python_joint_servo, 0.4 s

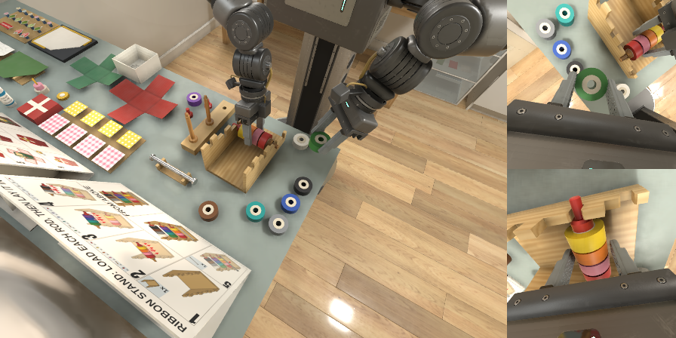R joints 102 -1 -112 97 -57 -2 94, 500 44 867, 16 18 -97, -98 -6 -17, 58. L joints 114 50 -107 127 -59 -2 -58, 499 229 982, 32 -32 -89, -71 -70 0, 47. Torso joints 682. Camera 903 304 1437, -45 -29 -84, -58 81 3
right.servo_j([1.773, -0.018, -1.956, 1.701, -1.001, -0.033, 1.649])
right.gripper.move(0.058)
left.servo_j([1.981, 0.879, -1.876, 2.217, -1.029, -0.031, -1.009])
left.gripper.move(0.047)
torso.move(0.682)

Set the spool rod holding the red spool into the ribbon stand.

right.servo_j([1.910, 0.076, -1.897, 1.837, -1.048, 0.039, 1.555])
left.servo_j([1.979, 0.867, -1.875, 2.219, -1.029, -0.037, -0.997])
left.gripper.move(0.038)
